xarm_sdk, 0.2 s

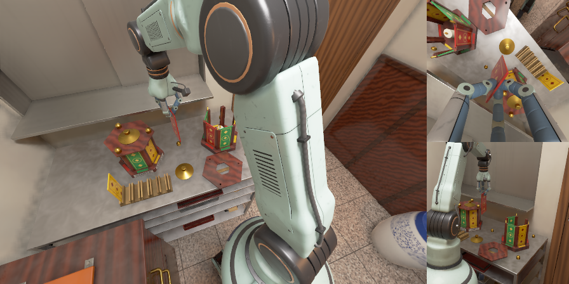R 509 35 343, 1 -2 -100, 3 100 -2, 0, tips 0 -11 146, 6 4 146, -5 4 146. Base. Head -34 51. Camera 32 167 756, 52 -35 -78, -56 -83 0
arm.set_servo_cartesian([509.2, 35.1, 342.9, -179.1, 0.4, 178.1])
arm.set_gripper_position(2)
arm.move_thumb(0.0, -10.6, 146.4)
arm.move_index(5.6, 4.3, 145.8)
arm.move_middle(-5.5, 4.0, 146.2)
base.move(0.0, 0.0, 0.0)
head.move(-34.2, 51.5)

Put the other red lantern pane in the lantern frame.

arm.set_servo_cartesian([514.9, -16.2, 343.9, -178.7, 0.2, 181.1])
arm.set_gripper_position(15)
arm.move_thumb(0.0, 3.2, 139.2)
arm.move_index(-11.0, -6.3, 134.2)
arm.move_middle(10.4, -6.0, 134.3)
base.move(-0.1, 0.0, 0.0)
head.move(-34.0, 51.5)
